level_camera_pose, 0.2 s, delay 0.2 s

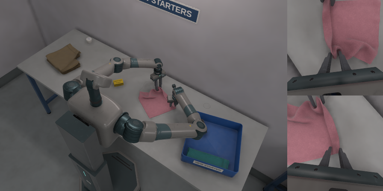R 275 1523 1125, -1 96 26, 100 0 7, 30. L 163 1523 1310, 9 99 -15, -85 0 -53, 30. Base. Camera 1565, 2 78 63, 100 -2 0
R569881531499596526600500507030 L541881578509599485415500447030 B500500500

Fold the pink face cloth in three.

R568870531500597525600500501030 L540870578510599486420500440030
